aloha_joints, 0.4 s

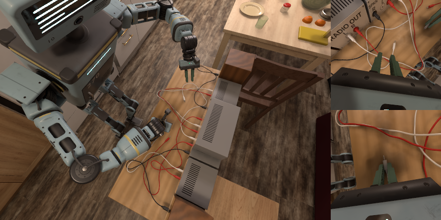R joints 100 30 -96 95 89 -51 -32, 482 -23 15, -3 49 -87, 100 6 0, 11. L joints 93 65 -73 112 84 -58 -12, 519 257 115, 29 -41 -86, -82 -57 -1, 22. Torso joints 399. Base. Camera 641 -306 844, -21 39 -90, 90 43 -2
[1.620, 1.130, -1.280, 1.948, 1.460, -1.021, -0.207, 0.20, 1.739, 0.521, -1.681, 1.666, 1.548, -0.883, -0.560, 0.10, 0.399, 0.000, 0.000, 0.000]

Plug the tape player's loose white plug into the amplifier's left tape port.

[1.615, 1.111, -1.285, 1.951, 1.437, -1.018, -0.182, 0.20, 1.761, 0.525, -1.684, 1.682, 1.556, -0.888, -0.542, 0.00, 0.399, 0.000, 0.000, 0.000]
